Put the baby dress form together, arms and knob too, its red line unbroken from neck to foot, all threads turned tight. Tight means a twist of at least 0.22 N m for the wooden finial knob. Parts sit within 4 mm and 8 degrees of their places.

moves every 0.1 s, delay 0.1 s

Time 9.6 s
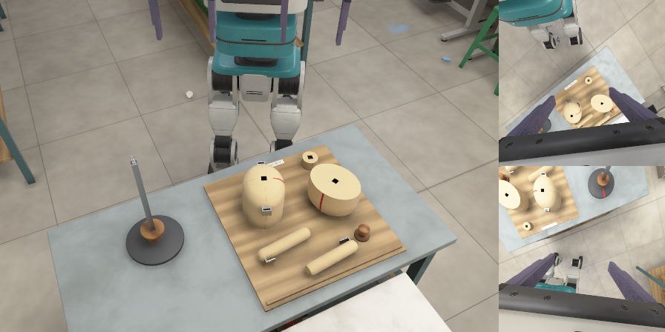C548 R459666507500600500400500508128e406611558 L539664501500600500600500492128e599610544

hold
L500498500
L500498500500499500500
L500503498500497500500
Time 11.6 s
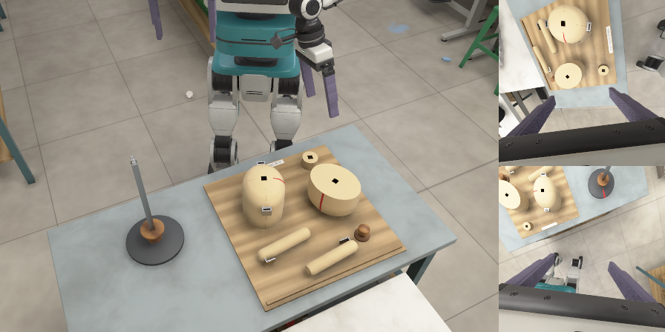C548 R459666506500600500400500508128e406611558 L549700476526594478456532584128e592618532

L506521485484462505500e495513488
L505521485483462506500e494513488
L505521485482462507500e495516488
L505521485482463508500
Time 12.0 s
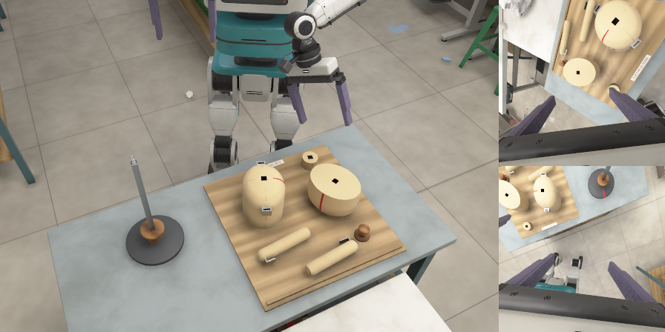C548 R459666507500600500400500508128e406611558 L552710470533590471416542535128e590625526

L505521484481464508500e494516488
L505520484480464508500e495519487
L505521485480464509500
L505521485479465510500
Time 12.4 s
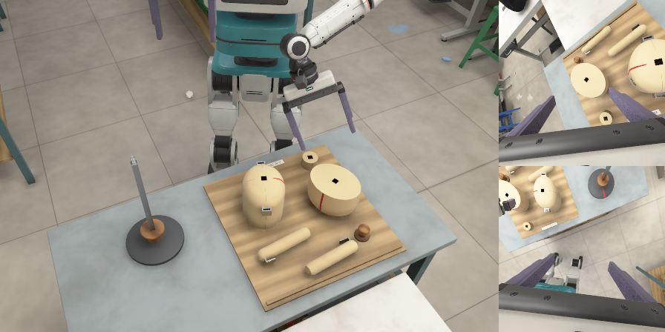C548 R459666506500600500400500508128e406611558 L554720462541584465411529466128e587632521

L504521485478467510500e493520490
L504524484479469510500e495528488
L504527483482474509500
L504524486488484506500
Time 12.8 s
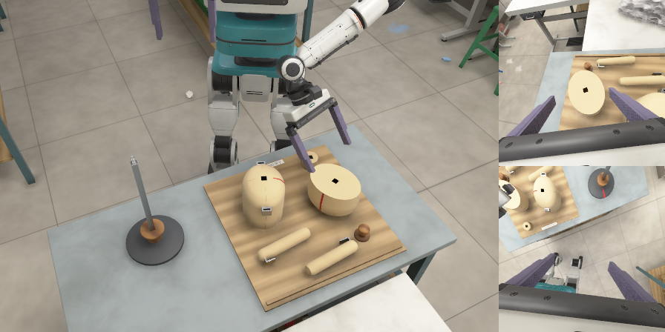C548 R459666506500600500400500508128e406611558 L556730455546580460430505429128e584643516

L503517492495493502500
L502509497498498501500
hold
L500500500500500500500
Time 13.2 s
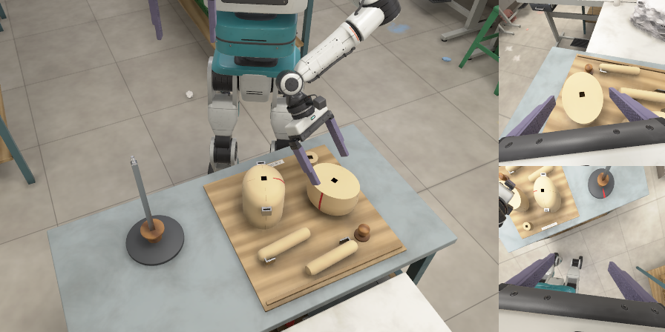C548 R459666507500600500400500508128e406611558 L557735453546579459434500425128e583646515

hold
hold
L494499505
L488497510
